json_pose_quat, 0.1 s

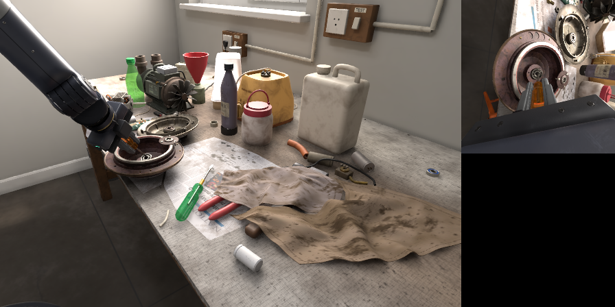R 539 8 99, 51 33 -80, 67 44 61, 19. Base. Camera 356 -702 461, 50 71 -49, 82 -57 0
{"arm": {"position": [0.539, 0.008, 0.099], "rotation": [0.152, 0.451, 0.833, 0.282], "gripper": 0.019}, "base": [0.000, 0.000, 0.000]}

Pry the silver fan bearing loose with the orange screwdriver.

{"arm": {"position": [0.541, 0.009, 0.101], "rotation": [0.153, 0.449, 0.832, 0.287], "gripper": 0.000}}
